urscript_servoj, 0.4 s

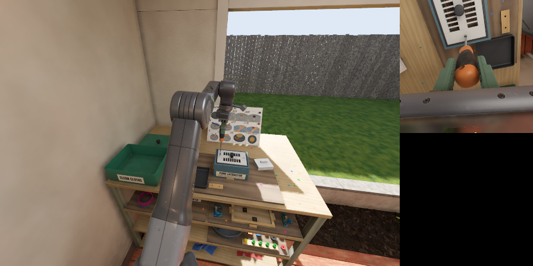R joints 40 50 37 1 94 92, 522 -471 1151, 0 2 -100, -74 68 2, 33. Torso joints 512. Camera -87 -41 1577, 77 -37 -52, -43 -90 0
servoj([0.7020, 0.8662, 0.6526, 0.0189, 1.6355, 1.6124])
rq_move(178)
set_torso([0.512])

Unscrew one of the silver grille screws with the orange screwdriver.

servoj([0.7000, 0.8574, 0.6696, 0.0139, 1.6213, 1.9194])
rq_move(201)
